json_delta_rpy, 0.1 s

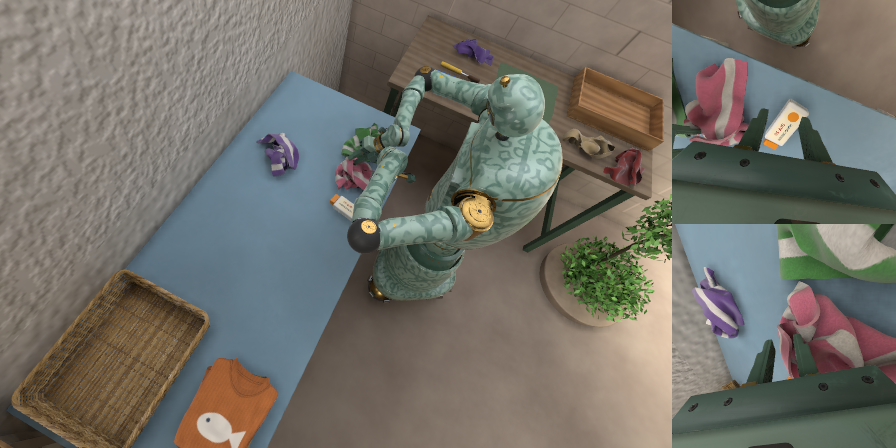R 491 -7 83, 58 26 -77, -70 -32 -64, 27. L 348 148 146, 0 0 -100, -13 99 0, 44. Base. Camera 344 805 1148, 8 -43 -90, -90 -41 12

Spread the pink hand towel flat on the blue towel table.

{"right": {"position": {"x": 2.9, "y": 1.1, "z": -3.1}}}
